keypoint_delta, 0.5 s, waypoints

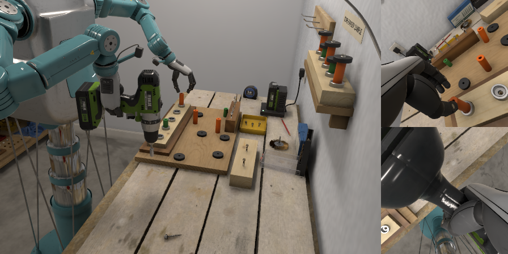R -191 391 922, 9 68 73, -9 74 -67, 0, tips 15 58 109, 21 44 88, 5 37 78. L -14 512 1421, 5 100 1, -100 5 5, 29, tips 15 -25 124, 21 -69 125, 4 -69 125. Base. Camera 648, 1 44 90, 100 -3 0

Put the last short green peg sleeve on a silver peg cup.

R498494501503505496503504495t506531472i498488487m501498490 L567499496519501459511498521t500500500i500500500m500500500 B500500500
